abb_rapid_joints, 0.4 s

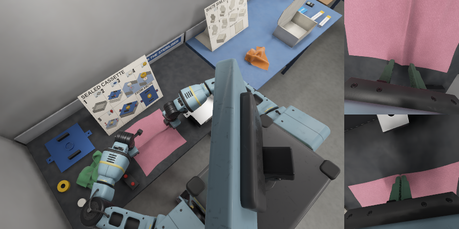R joints 85 16 -108 85 78 -67 -14, 434 -58 13, 0 0 -100, -100 5 0, 2. L joints 70 41 -82 95 68 -82 -38, 443 216 42, -1 1 -100, -100 6 1, 36. Torso joints 513. Base. Camera 114 233 1089, 31 -29 -91, -65 -76 2
T_ROB_R: MoveAbsJ [84.8,16.3,-108.4,84.7,77.7,-66.9,-13.9], vmax, fine, tool0;
T_ROB_R: g_MoveTo 1.9;
T_ROB_L: MoveAbsJ [70.1,40.5,-82.1,95.4,67.7,-82.2,-38.2], vmax, fine, tool0;
T_ROB_L: g_MoveTo 36.0;
Set_torso [512.8];
Set_base [0.0,0.0,0.0];

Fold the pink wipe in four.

T_ROB_R: MoveAbsJ [84.5,16.2,-108.5,84.4,77.7,-66.8,-14.0], vmax, fine, tool0;
T_ROB_R: g_MoveTo 0.0;
T_ROB_L: MoveAbsJ [68.4,39.9,-84.4,93.7,65.9,-78.3,-38.0], vmax, fine, tool0;
